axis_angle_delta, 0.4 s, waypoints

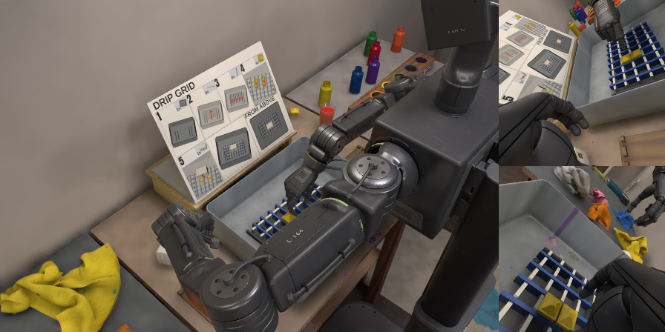R 324 57 87, 1 2 -100, 10 99 2, 27, tips 12 12 105, 12 67 106, 6 36 61, -8 34 52, -18 33 48. L 375 353 162, 0 -1 -100, -50 87 -1, 44, tips 12 -11 105, 20 -67 105, 5 -67 106, -8 -34 56, -18 -33 50. Base. Camera -168 754 1060, 50 -51 -70, -71 -70 0

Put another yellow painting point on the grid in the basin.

right position: 7.4 -9.3 5.9; rotation: 0.00 0.01 -1.00 27.8; gripper: 2.8; thumb: 0.0 0.0 0.0; index: 0.1 0.0 0.0; middle: 0.0 0.0 0.1; ring: 0.0 0.0 0.2; little: 0.0 0.0 0.2
left position: 0.0 0.0 0.0; gripper: 4.4; thumb: 0.0 0.0 0.0; index: 0.0 0.0 0.0; middle: 0.0 0.0 0.0; ring: 0.0 0.0 0.0; little: 0.0 0.0 0.0
